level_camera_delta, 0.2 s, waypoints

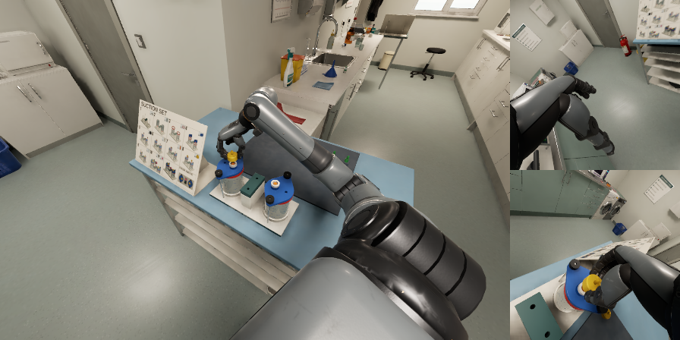R -82 423 499, 0 100 0, -99 0 13, 28, tips 16 22 123, 25 68 125, 6 66 125, -14 43 56. L -577 226 -126, 0 100 0, 62 0 -79, 96, tips 17 13 122, 29 -106 123, 6 -107 125, -18 -107 121. Base. Head -38 45. Camera 629, 0 71 71, 100 0 0

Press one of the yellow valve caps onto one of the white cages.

R499510500500501500486t503527492i499488497m500488495r500499501 L500500500 B500500501 E500500
